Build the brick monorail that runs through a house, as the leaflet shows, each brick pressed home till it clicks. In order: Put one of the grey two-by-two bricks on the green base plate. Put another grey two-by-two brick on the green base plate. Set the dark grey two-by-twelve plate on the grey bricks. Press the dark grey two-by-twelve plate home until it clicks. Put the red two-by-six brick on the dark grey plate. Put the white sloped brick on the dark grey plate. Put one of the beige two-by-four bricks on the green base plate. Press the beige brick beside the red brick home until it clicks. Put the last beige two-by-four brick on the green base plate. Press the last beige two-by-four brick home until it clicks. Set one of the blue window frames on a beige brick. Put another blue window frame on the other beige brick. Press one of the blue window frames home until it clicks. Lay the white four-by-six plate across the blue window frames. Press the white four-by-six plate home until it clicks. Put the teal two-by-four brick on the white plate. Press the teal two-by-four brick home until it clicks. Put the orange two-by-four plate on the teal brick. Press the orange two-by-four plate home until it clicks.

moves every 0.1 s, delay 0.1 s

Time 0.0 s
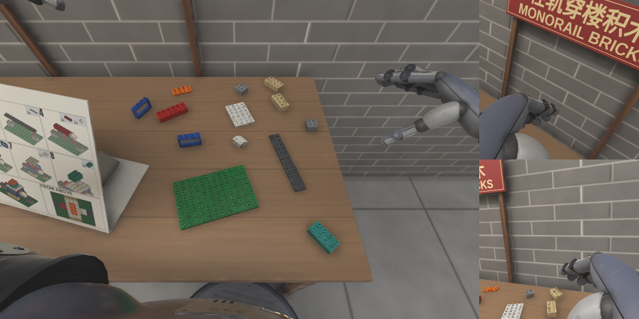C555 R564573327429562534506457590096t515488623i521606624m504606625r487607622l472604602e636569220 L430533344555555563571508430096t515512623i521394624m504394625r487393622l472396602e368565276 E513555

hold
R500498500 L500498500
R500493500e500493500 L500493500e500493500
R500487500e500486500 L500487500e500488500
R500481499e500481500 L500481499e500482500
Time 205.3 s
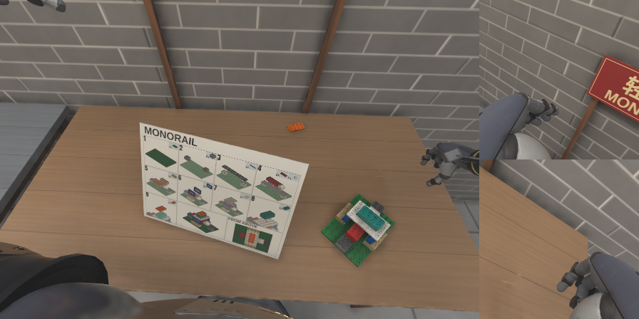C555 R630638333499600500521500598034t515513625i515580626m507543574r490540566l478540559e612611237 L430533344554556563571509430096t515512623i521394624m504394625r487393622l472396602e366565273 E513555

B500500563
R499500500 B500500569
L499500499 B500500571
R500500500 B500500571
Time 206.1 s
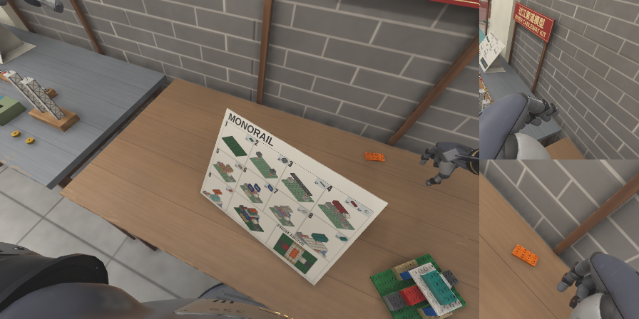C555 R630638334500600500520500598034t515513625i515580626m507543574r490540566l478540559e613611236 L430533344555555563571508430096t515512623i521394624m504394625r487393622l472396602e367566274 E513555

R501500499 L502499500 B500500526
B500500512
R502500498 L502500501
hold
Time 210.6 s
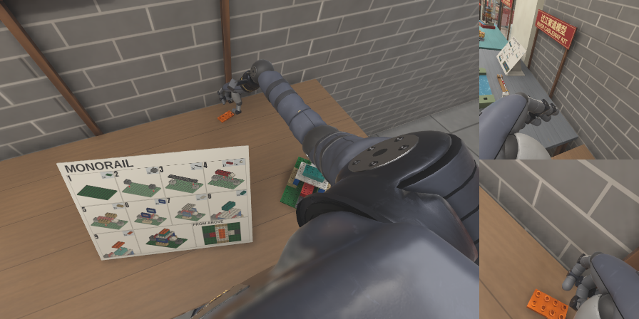C556 R489660416482597484434501575026t516518607i516575607m507543574r490540566l478540559e545608335 L369533246483556581599508515096t515512623i521394624m504394625r487393622l472396602e386565155 E460556

R498505507500500501500t500504499i500496499m500500498r500500498l501500499
Rt500501500i500500501m499500500r501500500l501499500
Ri500501500r500500501
Rm500500501r500500501l500500501
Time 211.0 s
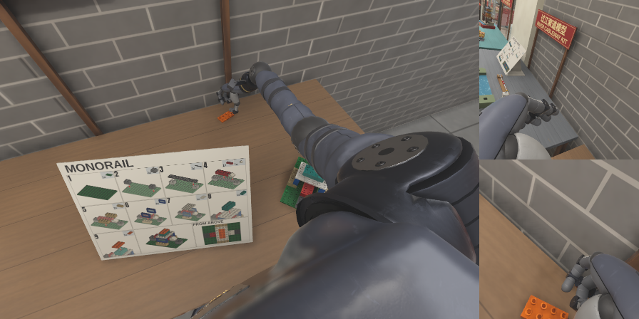C555 R487662418480597483434500575022t516521606i516573608m506543574r490540565l479539559e542606336 L369533246483555581599508514096t515512623i521394624m504394625r487393622l472396602e386565155 E460556

R500501500
R498504499
R496509498
R496514499
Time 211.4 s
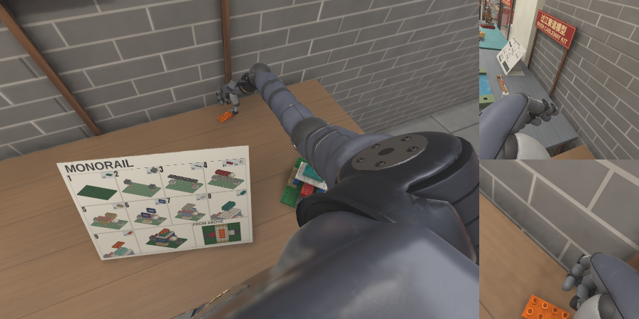C555 R487664418480597483434500575024t516520606i516575607m506543574r490540566l479539560e541607336 L369533246483555581599508514096t515512623i521394624m504394625r487393622l472396602e386565155 E460556

R497518499
R499518499
R500516500
R500512500
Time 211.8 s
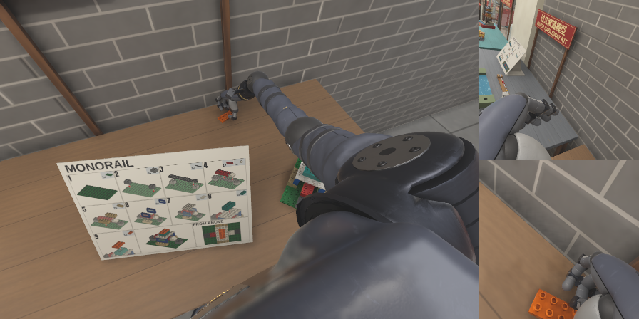C556 R486671418480597483434500575024t516520606i516575607m506543574r490540566l479539560e537606336 L369533246483556581599508514096t515512623i521394624m504394625r487393622l472396602e386565155 E460556

R500508500
R501504500
hold
R500500500
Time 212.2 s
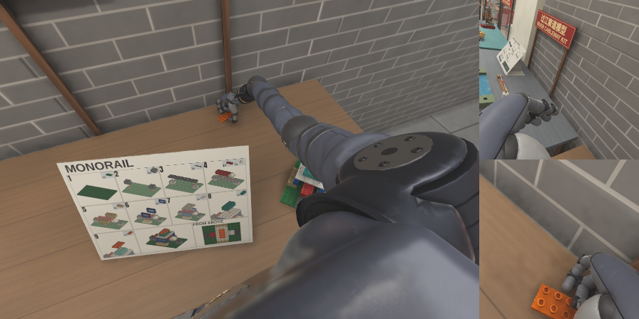C555 R486674418480597483434500575024t516520606i516575607m506543574r490540566l479539560e536605337 L369533246483555581599508514096t515512623i521394624m504394625r487393622l472396602e386565155 E460556

Rt501503500i500496500
Rt502508500i501492500
Rt500502500i500498500m500500499r500500499l500500499
R500500500t500501500i500498500m500501500r500500499l501500500
Rt500501500i501496500r499500500
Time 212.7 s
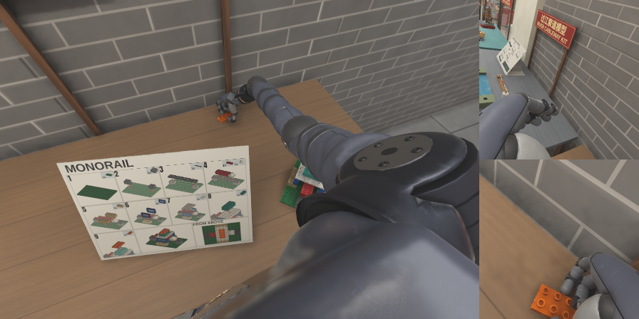C555 R486674418480597483434500575018t517524606i517570607m506543574r490540566l479539559e536605337 L369533246483555581599508514096t515512623i521394624m504394625r487393622l472396602e386565155 E460556

Ri501495500m500500501r500500501
Rt501503500
Rt500501499i500499499
Rt500503499i500497499m500500497r500500498l500500498
Rr500500497
Rt500505499i500496499m500500497l500500497
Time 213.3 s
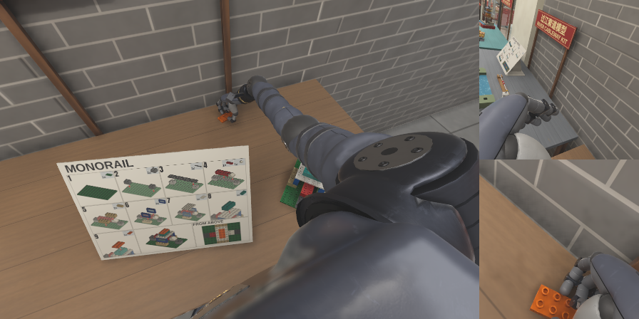C555 R486674418480597483434500575015t517525606i517567608m506544573r490540565l479539559e536605337 L369533246483555582599508514096t515512623i521394624m504394625r487393622l472396602e386565155 E460556

R500501500t500505498i501494498m500500497r500500497
Rt500506498m500500497r500500497l501500497
Rm500500497r500500497
Rm500500497r500500497l501501498
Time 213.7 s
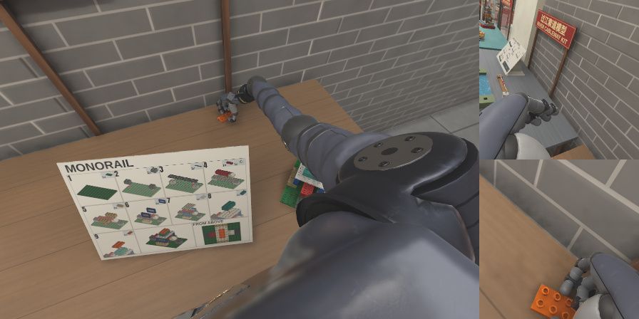C555 R486673418480597483434500575015t517525607i517567608m506544569r490540561l479539555e536605337 L369533246483555582599508514096t515512623i521394624m504394625r487393622l472396602e386565155 E460556

Rm500500497r500500497l500500498
hold
Rm500500497r500501497l500500498
hold
R501500500
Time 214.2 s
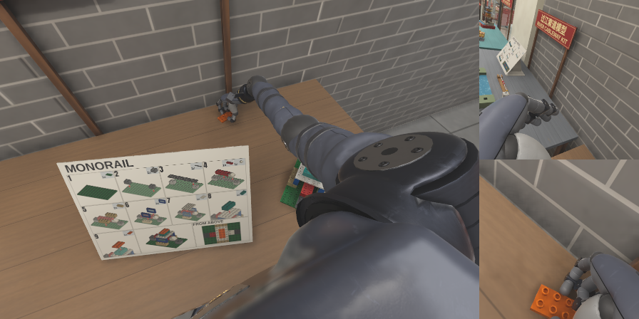C555 R486673418480597483434500575015t517525607i517567608m506544565r490540557l479540552e536605337 L369533246483555582599508514096t515512623i521394624m504394625r487393622l472396602e386565155 E460556

R501492500m500501498r499501499l500501499
R502481499
R510471492
R519467483500502500500r500502499l500501499
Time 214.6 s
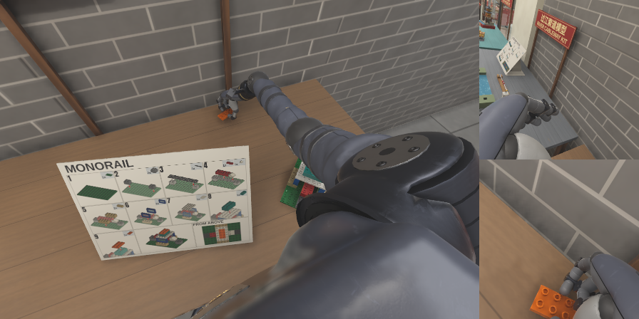C556 R488666416481597484434500576016t517525607i517567608m506545563r490541557l478541552e543608334 L369533246483556581599508514096t515512623i521394624m504394625r487393622l472396602e386565154 E460556

R529471476500506500500
R535477471500509500500
R539482469500513500500
R540485469500516499500
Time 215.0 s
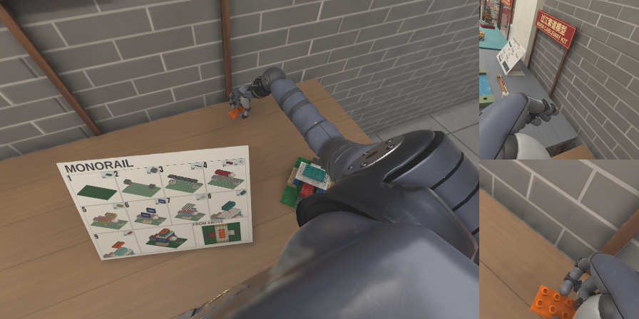C556 R502655405479597487445499584016t517525607i517567608m506545563r490543556l478542551e565615322 L369533246483556581599508514096t515512623i521394624m504394625r487393622l472396602e386565155 E460556

R540488468499517499500
R539490468499518500500e532508459
R539491468500518500500e526508457
R539492467499518500500e522507456
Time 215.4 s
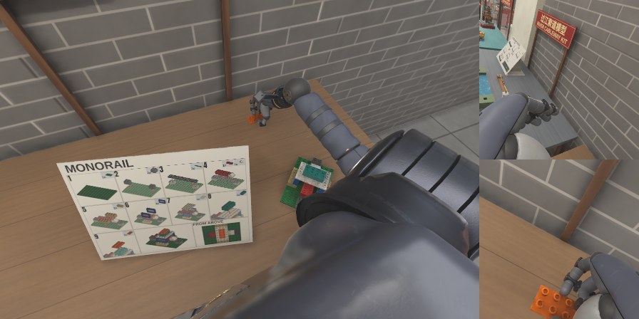C555 R519650390477597494469499595016t517525607i517567608m506545563r490543556l478542551e580618304 L369533246483555582599508514096t515512623i521394624m504394625r487393622l472396602e386565155 E460556

R538492465499518500500
R536492464499518500500
R535492462499518500500
R534492460500518500500
